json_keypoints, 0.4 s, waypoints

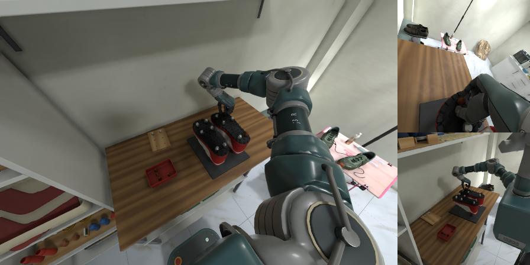R 537 -454 193, 0 0 -100, -64 -76 0, 14, tips 16 26 124, 15 67 125, 6 43 71, -10 40 64, -22 40 58. Base. Head -30 49. Camera 122 -44 678, 57 -33 -76, -50 -87 0
{"arm": {"points": [537.1, -453.4, 313.2, 548.3, -441.0, 193.1, 526.4, -467.0, 193.2], "thumb": [15.6, 26.4, 124.4], "index": [15.3, 67.5, 125.1], "middle": [6.4, 43.3, 70.6], "ring": [-9.8, 40.2, 64.0], "little": [-21.5, 39.6, 58.3]}, "base": [0.0, 0.0, 0.000], "head": [-0.525, 0.855]}

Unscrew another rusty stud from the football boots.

{"arm": {"points": [538.0, -452.0, 313.3, 552.4, -443.5, 193.2, 523.4, -461.5, 193.3], "thumb": [15.7, 26.8, 124.3], "index": [15.3, 66.9, 125.1], "middle": [6.5, 43.2, 73.7], "ring": [-9.8, 40.2, 66.0], "little": [-21.3, 39.5, 58.6]}, "base": [0.0, 0.0, -0.001]}
